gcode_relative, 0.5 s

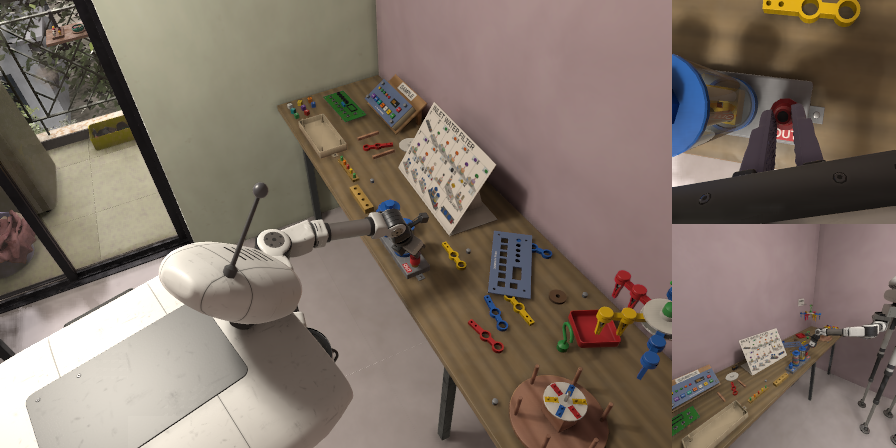R 812 285 94, 43 5 -90, 9 -100 -1, 16. Base. Camera 48 -523 1334, 37 61 -70, 80 -59 -10

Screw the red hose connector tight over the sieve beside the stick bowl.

G91 G1 X0.0 Y-0.1 Z-2.0 A0.0 B0.0 C0.0 S28.3
